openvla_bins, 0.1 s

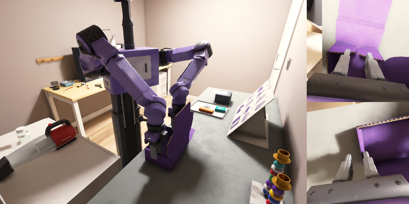R 13 214 642, 3 91 41, 52 -36 78, 28. L 130 142 818, 3 92 40, 86 18 -48, 38. Base. Camera 535, -2 -91 -41

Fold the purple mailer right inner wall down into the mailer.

130 127 130 128 128 128 76 128 128 128 128 128 128 109 128 128 128
